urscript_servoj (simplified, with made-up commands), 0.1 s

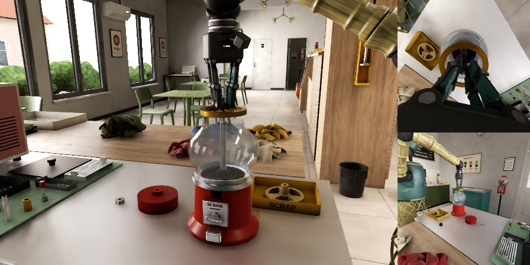R joints 131 34 51 106 -61 -71 -35, 711 -136 328, -1 -1 -100, 100 0 -1, 17. Torso joints 685. Base. Camera 903 513 415, -19 -95 -24, -98 20 -2
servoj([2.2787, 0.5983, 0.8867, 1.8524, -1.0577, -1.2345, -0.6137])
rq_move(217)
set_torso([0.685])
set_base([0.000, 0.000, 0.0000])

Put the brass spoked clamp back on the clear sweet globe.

servoj([2.2754, 0.5972, 0.8833, 1.8556, -1.0615, -1.2269, -0.6109])
rq_move(237)
set_base([0.000, 0.000, 0.0001])
